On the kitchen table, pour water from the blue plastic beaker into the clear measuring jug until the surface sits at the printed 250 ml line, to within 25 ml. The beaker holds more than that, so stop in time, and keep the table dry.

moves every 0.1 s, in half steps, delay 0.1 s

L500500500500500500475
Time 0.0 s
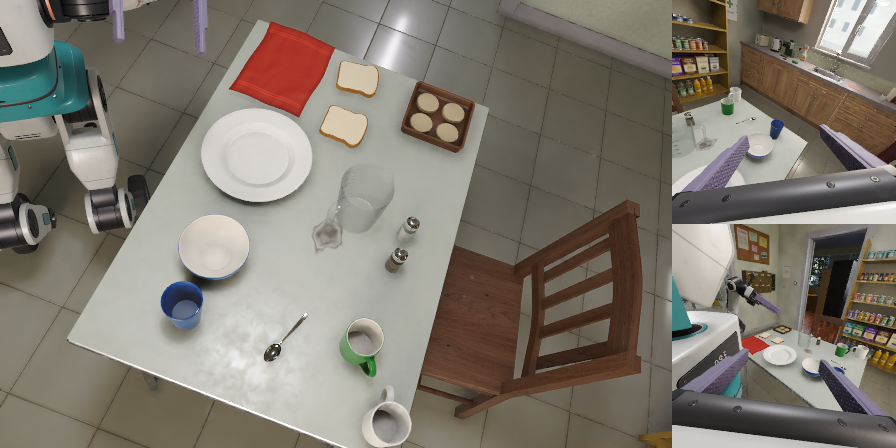C563 R360678376589530534533508406128e272728357 L453685419511544411412462470128e461720512

L501502493
L506506483502502499500
L514514464507506495500
L520522442509508494500
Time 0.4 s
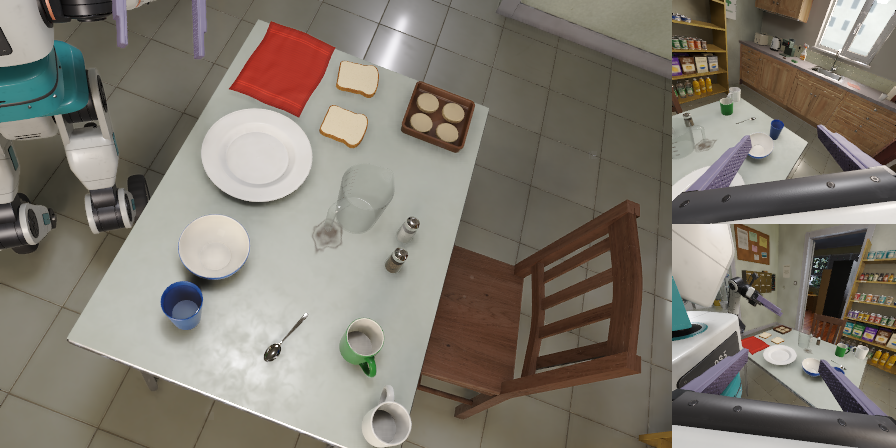C563 R360678376589530534533508406128e272728357 L454686416510545412412463471109e462720512

L526530425510508494500
L527540413513510490500
L529548408513512490500
L528552409513512490500
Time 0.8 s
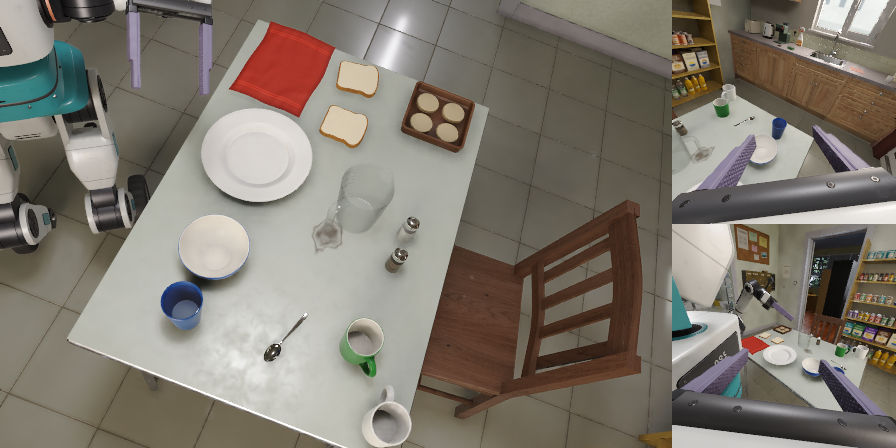C563 R360678376589530534533508406128e272728357 L459693399506553416408471475103e468712509

L527558411513510490500
L525562412513510490500
L522566416513510490500
L521570418513512490500
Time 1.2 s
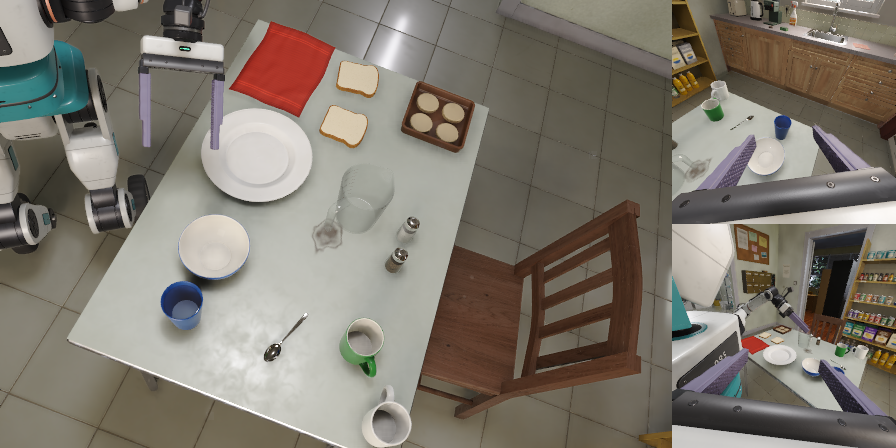C563 R360678376589530534533508406128e272728357 L465707380503562422404480480103e477701499

L518574422513512490500
L517578424513512490500
L514582427513512490500
L511586433513510490500
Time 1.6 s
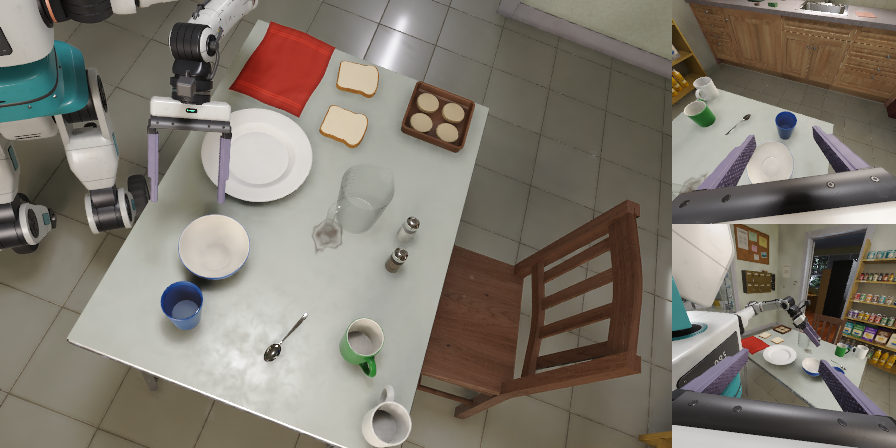C563 R360678376589530534533508406128e272728357 L468723363500570429401488488103e485696483

L507590437513510490500
L503594443513512490500
Re500500500 L499592455513512490500e508502434
L493584468512510493500
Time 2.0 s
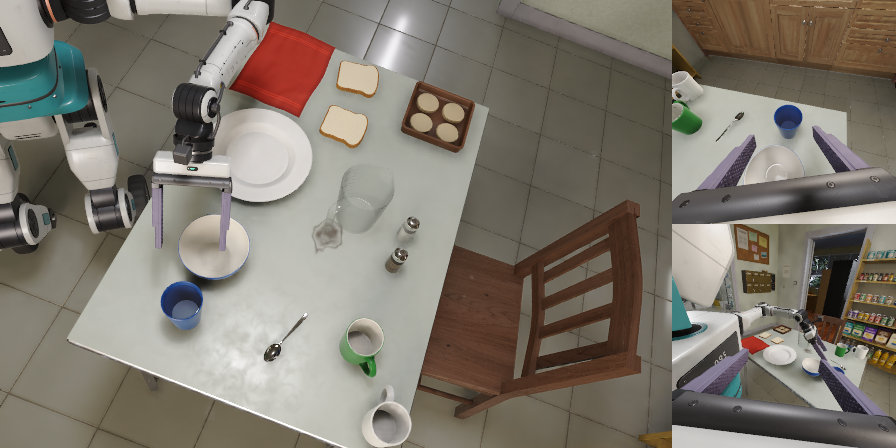C563 R360678376589530534533508406128e272728357 L469743350499577437400496496103e488696467

L493562477509506494500
L494544490505504496500
L497524497
hold
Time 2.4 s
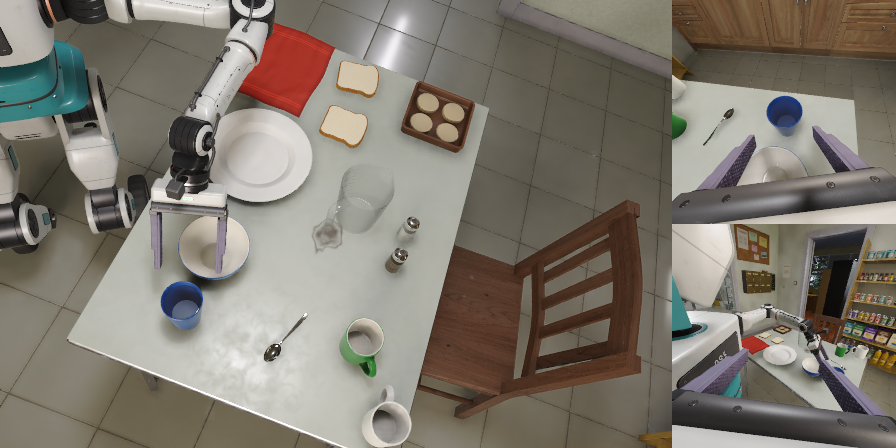C563 R360678376589530534533508406128e272728357 L467756346499581441400500501103e489697458

hold
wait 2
L498508496
L496518491500500500497
L492536481
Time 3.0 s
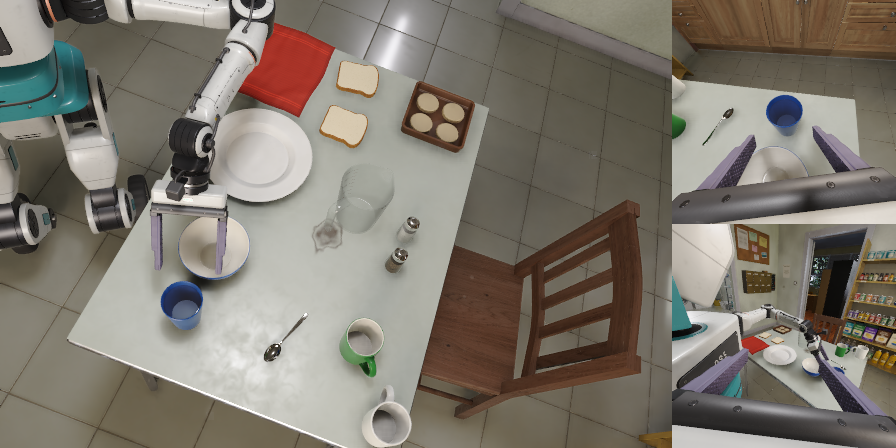C563 R360678376589530534533508406128e272728357 L467757345499581441400500501103e489697457

L493550473
L496560463
L498564458
L499558460500500500497
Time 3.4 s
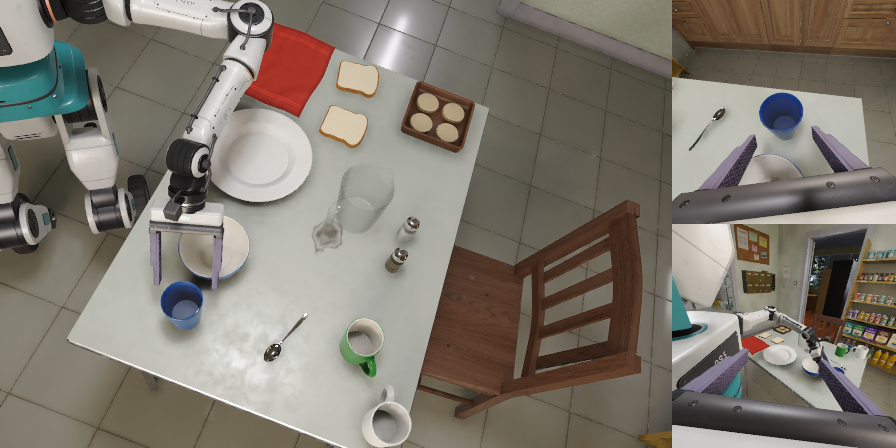C563 R360678376589530534533508406128e272728357 L466767340499581441400500501100e488700450

L499548466
L500536474500500500497
L501526480
L501516487499500498497
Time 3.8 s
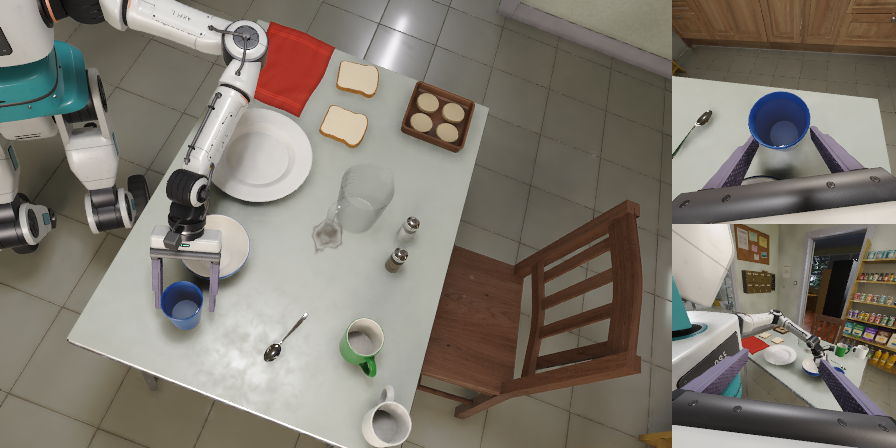C563 R360678376589530534533508406128e272728357 L466778332499581441400499501094e487704441

L501510491e497498488
L498504496500500500497
L500500500
L501500502500500500497
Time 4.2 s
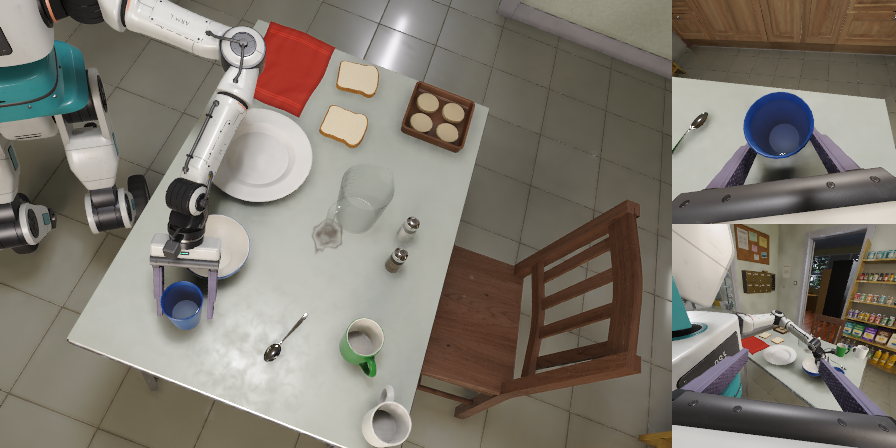C563 R360678376589530534533508406128e272728357 L466781330499581441400500501088e486704439

hold
L500500500500500500497
hold
L500500500500500500497
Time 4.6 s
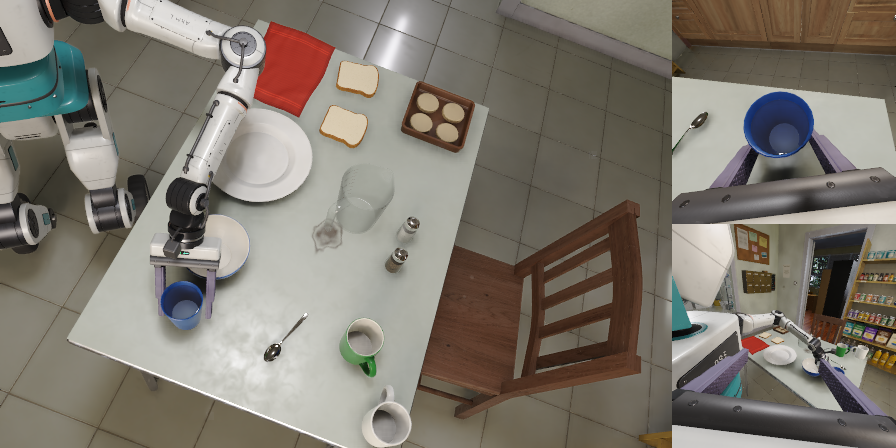C563 R360678376589530534533508406128e272728357 L466781330499581441400500501082e486704439

hold
L500500500500500500497
hold
L500500500500500500497
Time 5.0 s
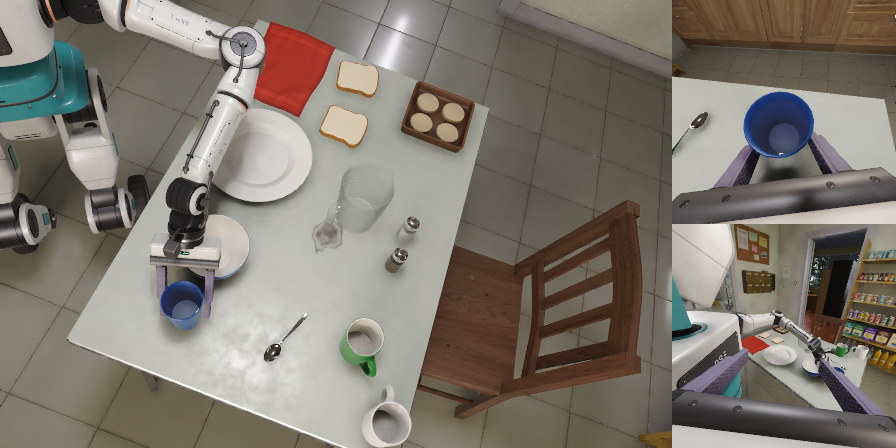C563 R360678376589530534533508406128e272728357 L466781330499581441400500501076e486704439

hold
L500500500500500500497
hold
L500500500500500500497
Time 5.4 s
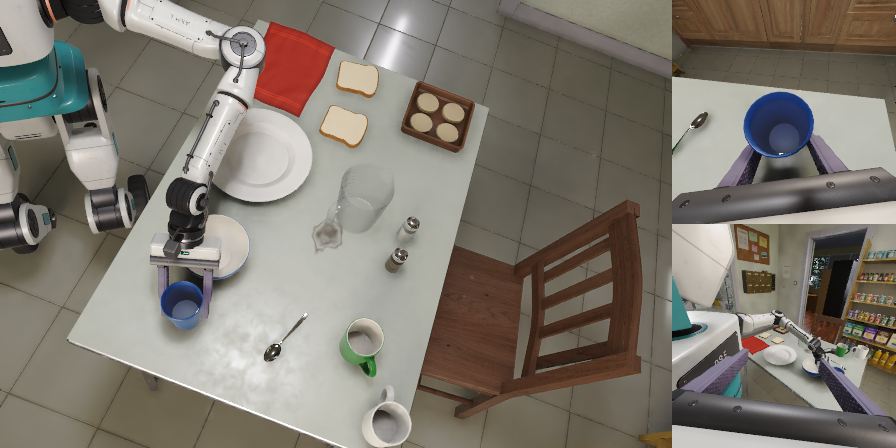C563 R360678376589530534533508406128e272728357 L466781330499581441400500501070e486704439

hold
L502498499500500500497
L502492499
L502482499
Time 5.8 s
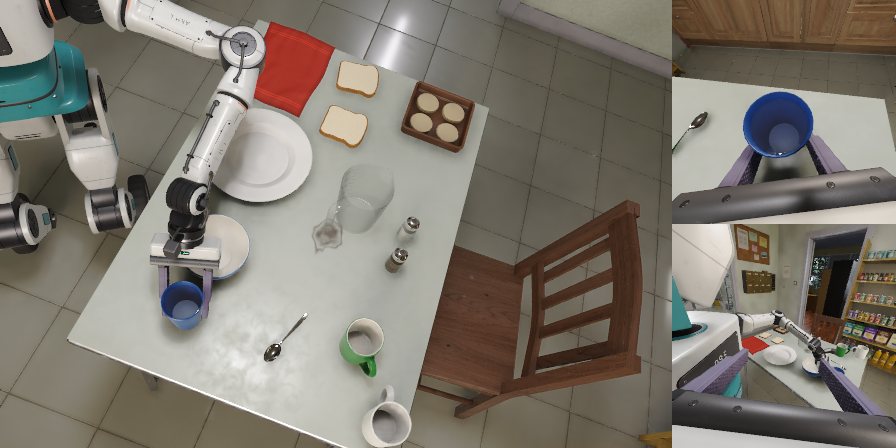C563 R360678376589530534533508406128e272728357 L466781330499581441400500501068e486704439

L500466500
L503456501498496501500
L508446503498488501500
L514440507500482500500
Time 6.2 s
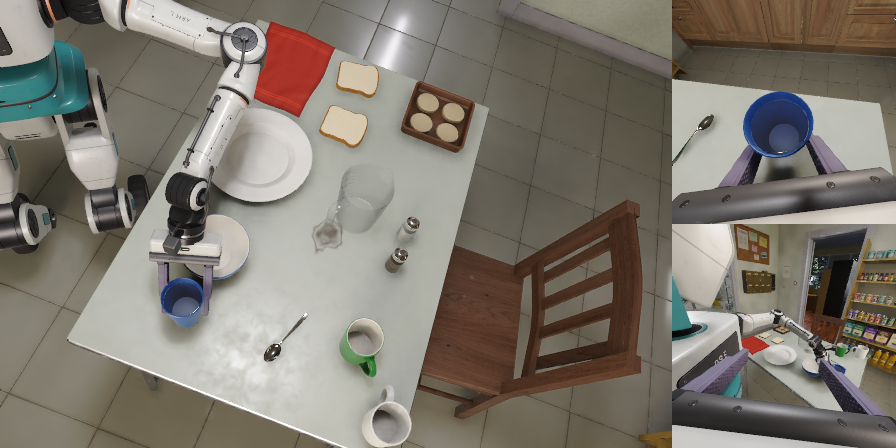C563 R361678376589530534533508406128e272728357 L466775330500581441400500500068e486702440

L522434512500476500500
L531436518500470500500
L539438521498466501500
L542444524499466503500
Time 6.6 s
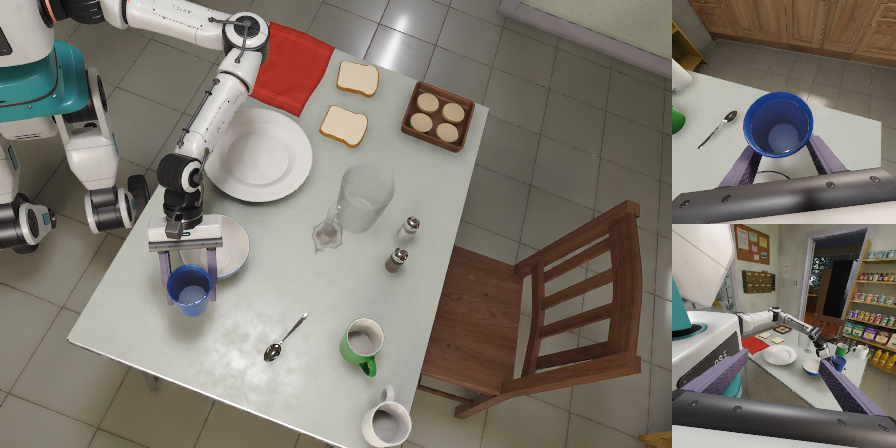C563 R361678376589530534533508406128e272728357 L471762333510581442402500482068e487699443

L545452527501464502500
L546460529500464500500
L549466530500464500500
L549470530500464500500
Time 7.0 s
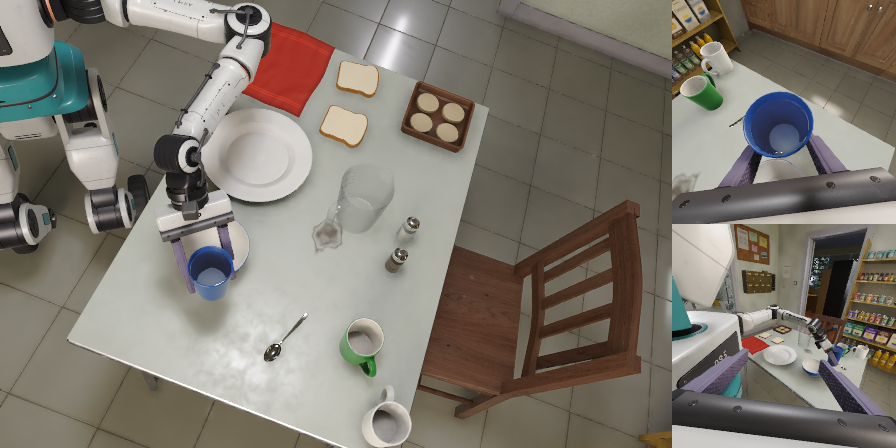C563 R361678376589530534533508406128e272728357 L481751338524581447410498456068e488696446

L547472531500464500500
L547476531500464500500e500486504
L547480531500464500500
L547482531500464500500
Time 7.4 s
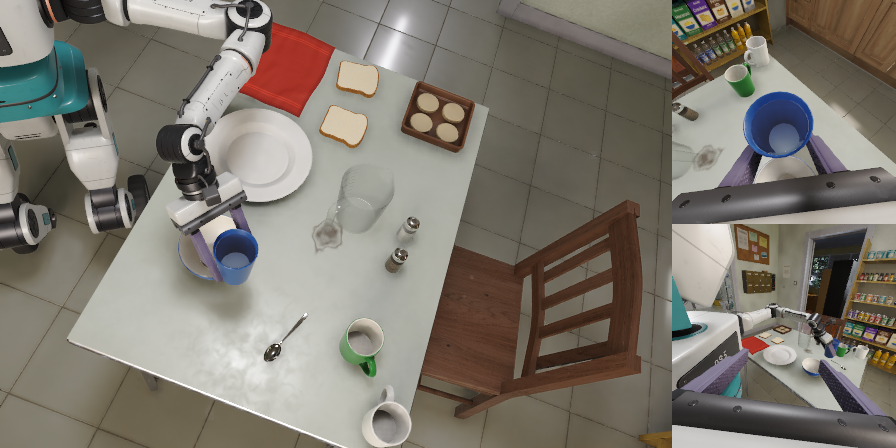C563 R361678376589530534533508406128e272728357 L492746345537581456426498433068e488694447

L545482531500464500500
L545484531500464500500
L545486531500464500500
L543486532501464502500
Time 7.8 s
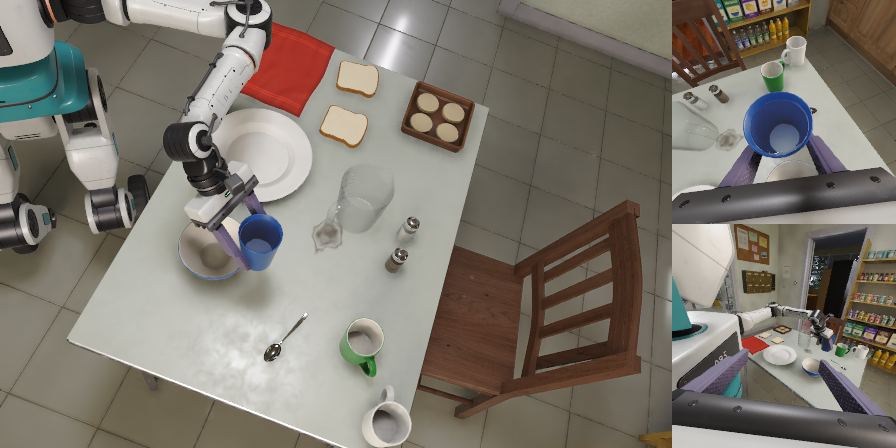C563 R361678376589530534533508406128e272728357 L502742352548582468447498415068e488693446

L544488534500464500500
L546490533500464500500
L546490533500464500500
L546490533500464500500
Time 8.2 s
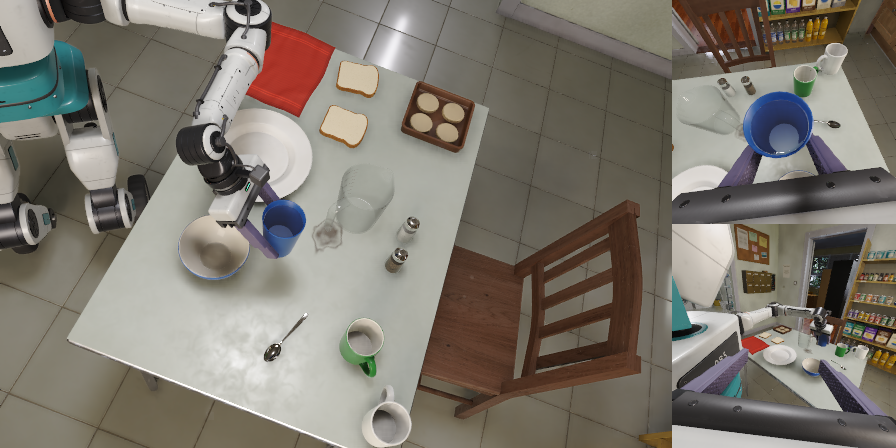C563 R361678376589530534533508406128e272728357 L512740359554582482472497404068e488692445

L544490534500464500500
L545492536500462500500
L547494535500464500500
L547494535500464500500e497492486
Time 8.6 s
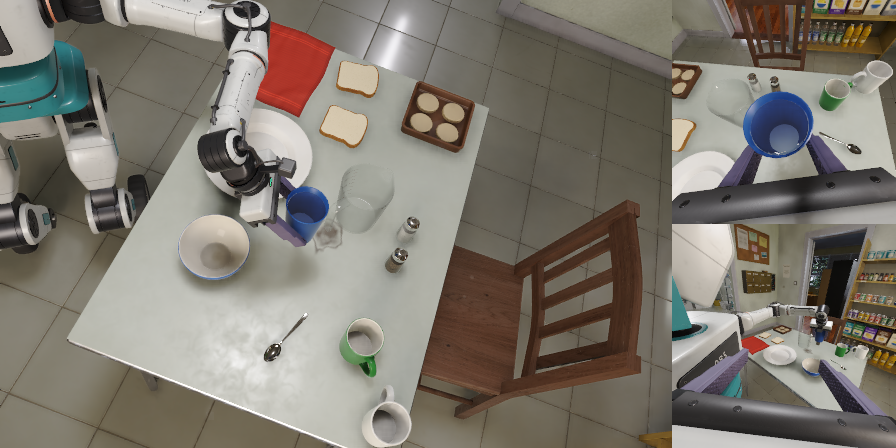C563 R361678376589530534533508406128e272728357 L522739366556583498500497400068e487692442

L547494537500464500500e497492486
L550494538500464500500e496492484
L553498541500464500500
L553498541499466498500
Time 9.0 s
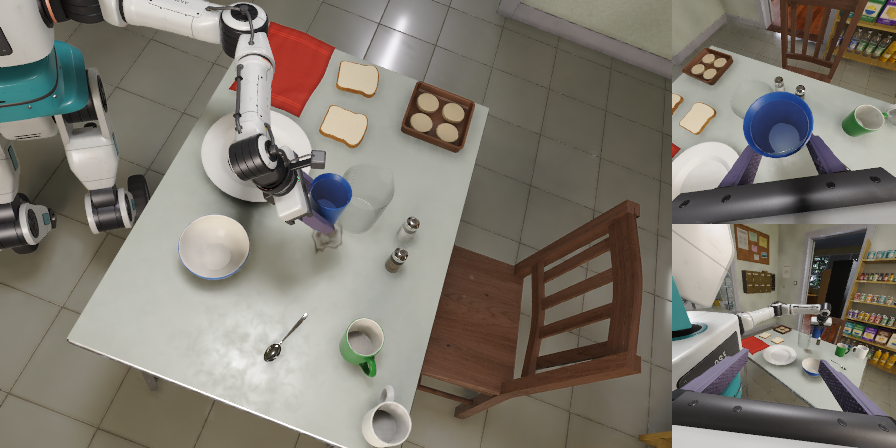C563 R361678376589530534533508406128e272728357 L533738374553584513528498404068e486691439

L553498541499468498500
L552498537500472500500
L546500533502476499500
L540500529502480499500
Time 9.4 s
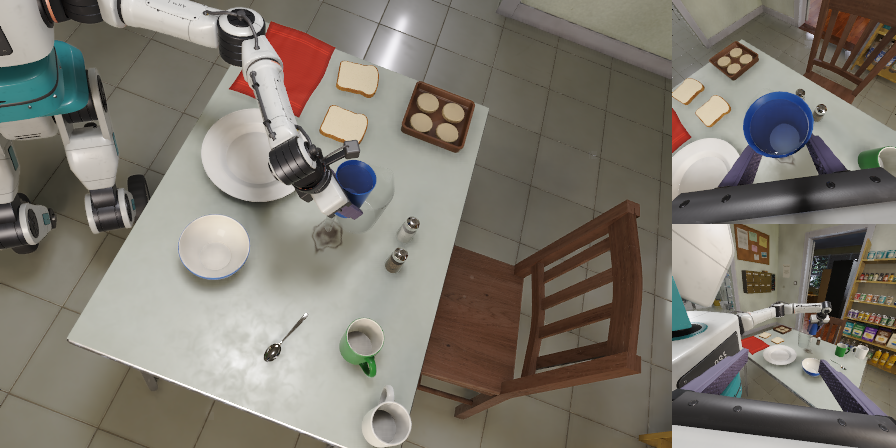C563 R361678376589530534533508406128e272728357 L545738383548584526550498414068e485690435

L533498523499486498500
L524498516499492498500
L515498511502494499500
L509498507
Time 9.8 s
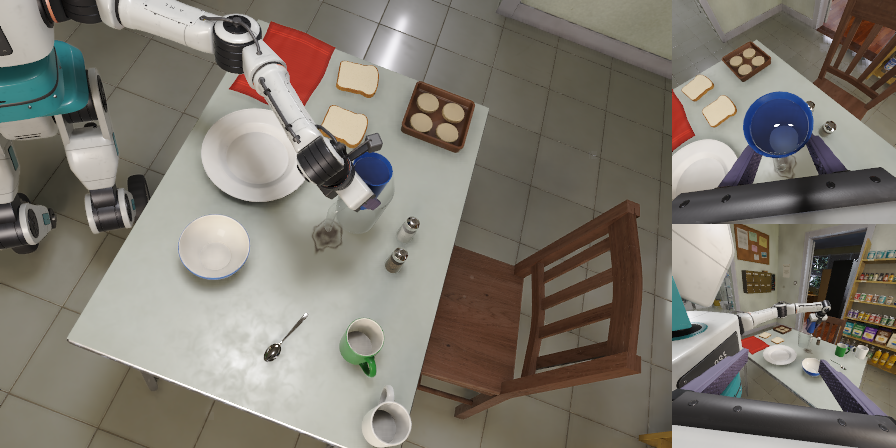C563 R361678376589530534533508406128e272728357 L553739388545584531560498420068e484690431

hold
L501498502499500498500
hold
hold
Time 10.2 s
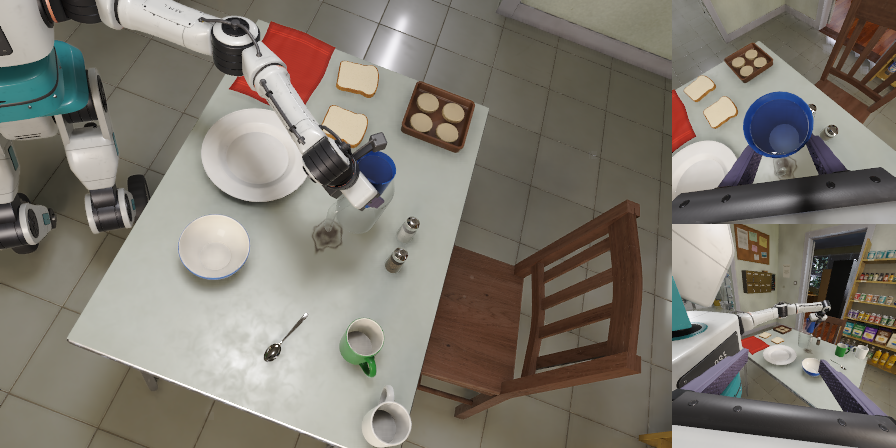C563 R361678376589530534533508406128e272728357 L554739389544584532561498421068e483690430

hold
L497498497496500502500
L496500495491500504500
L497500497484500509500
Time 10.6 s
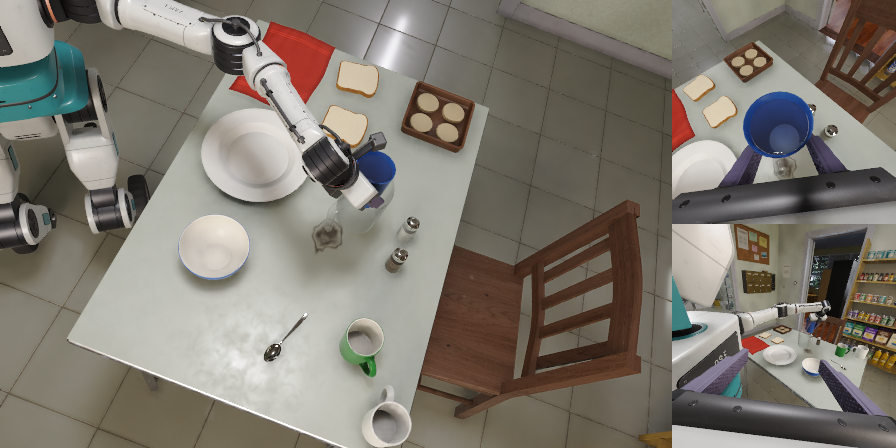C563 R361678376589530534533508406128e272728357 L554739389544584531561497421068e484690431

L496500500480500510500
L496500500479500511500
L496498502477500512500
L496496502477500512500
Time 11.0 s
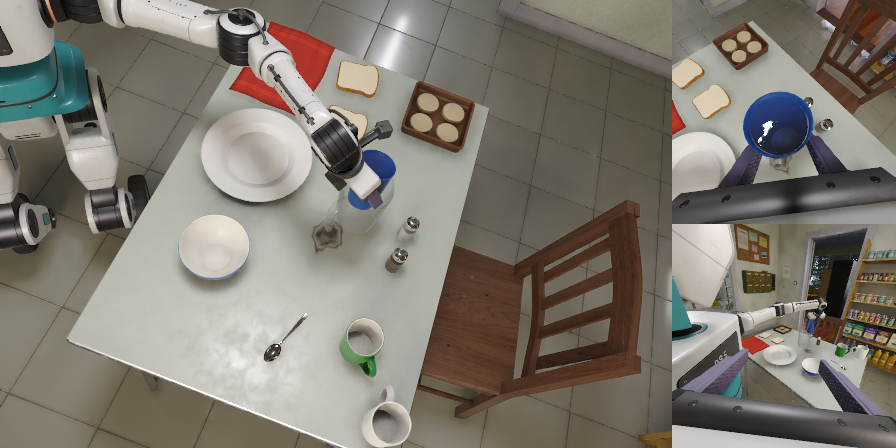C563 R361678376589530534533508406128e272728357 L553740388538591519562491422068e486691437

L498496501477500512500
L498496501477500514500
L497496499476500514500
L497496497477500512500
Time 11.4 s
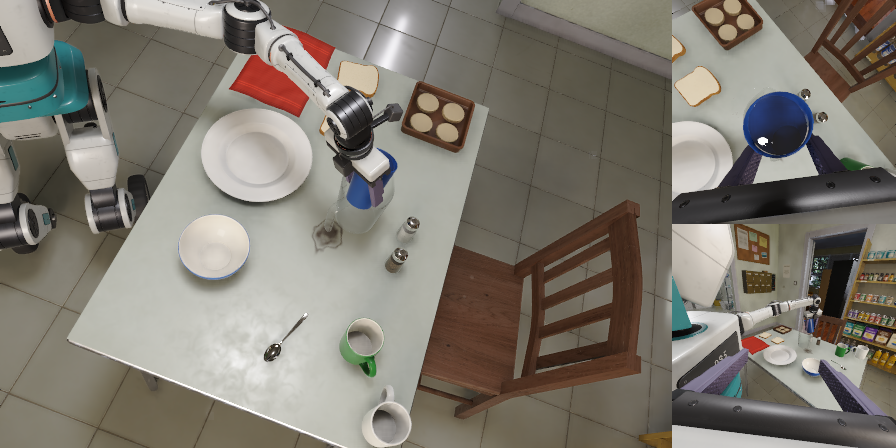C563 R361678376589530534533508406128e272728357 L553739389528596502563483424068e487691444

L498496494477500512500
L496496491477500512500
L494498491479500511500
L494500491479500511500
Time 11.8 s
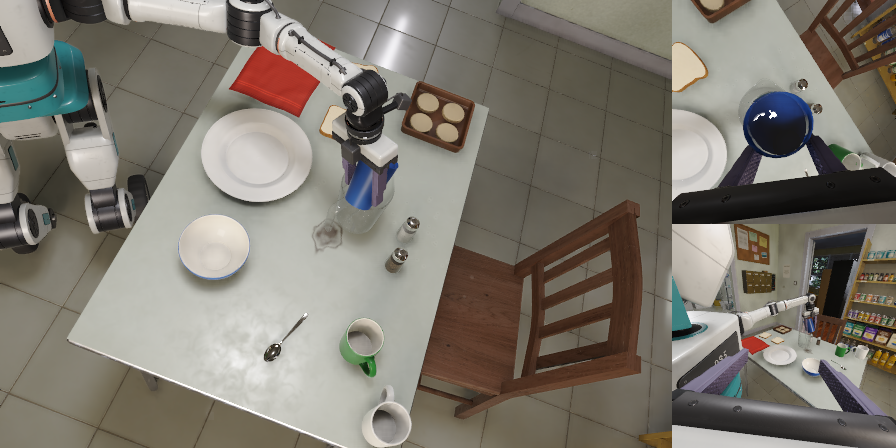C563 R361678376589530534533508406128e272728357 L552739387519597484565476428068e488692450

L494500490479500511500
L494500490479500511500
L494502490480500510500
L494502490480500510500
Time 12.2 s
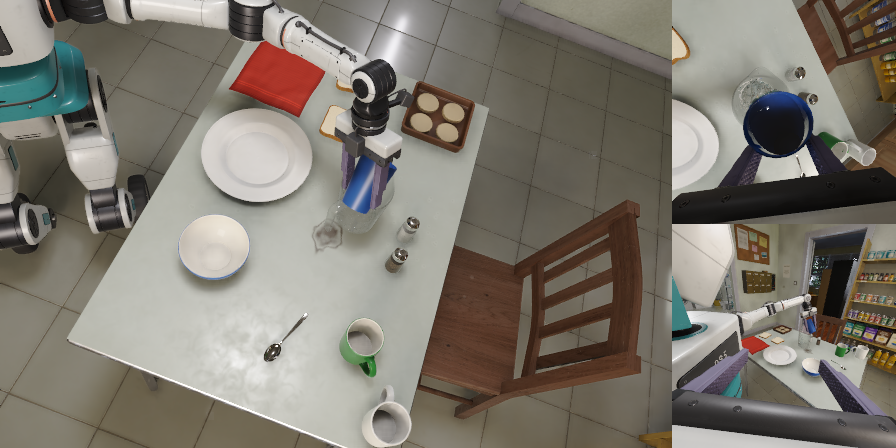C563 R361678376589530534533508406128e272728357 L551740385510594469567470432068e489694454

L494504490480500510500
L494504490480500510500
L495504489480500510500
L495502493482500509500
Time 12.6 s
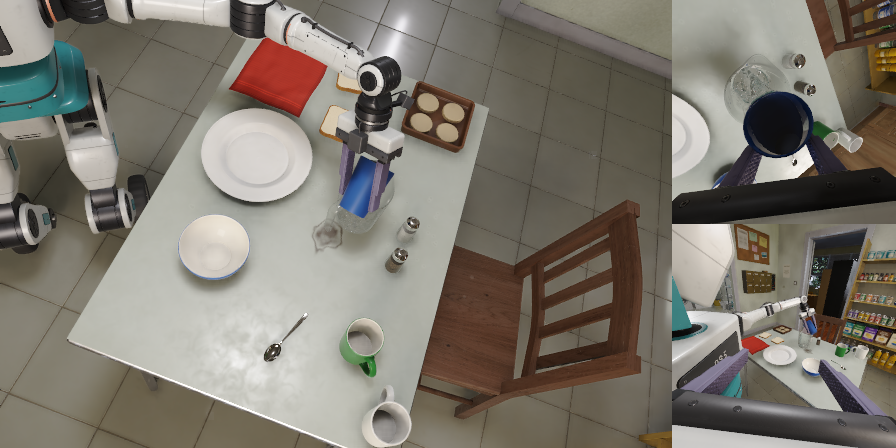C563 R361678376589530534533508406128e272728357 L549741383503589455570466437068e489695458

L495502493482500509500
L495500493482500509500
L496500495482500509500
L498498496482500509500
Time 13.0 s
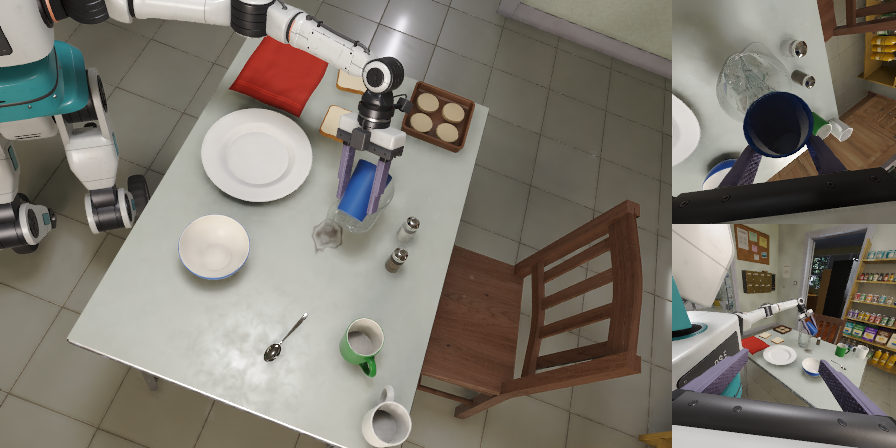C563 R361678376589530534533508406128e272728357 L548741381496582443573463442068e489697460

L499496498484500509500
L497494499486500508500
L498494501487500505500
L500492500489500505500
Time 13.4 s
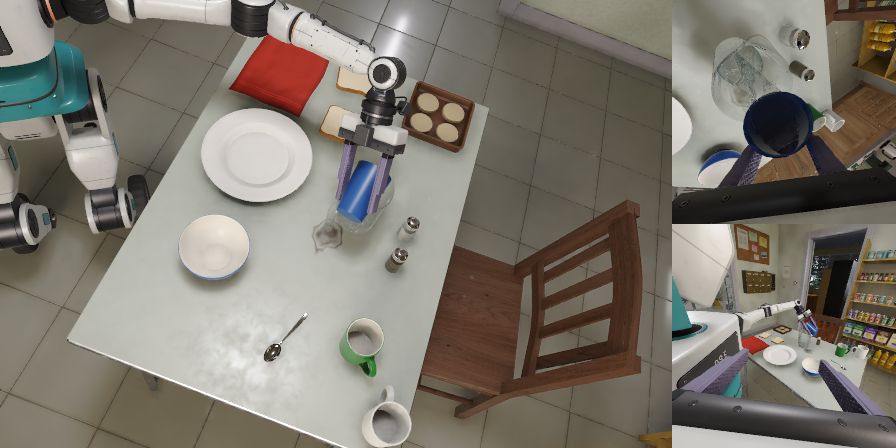C563 R361678376589530534533508406128e272728357 L548741380491574433575461447068e489698462

L501492502491500506500
L500494500493500505500
L500496500
L500502500504500498497
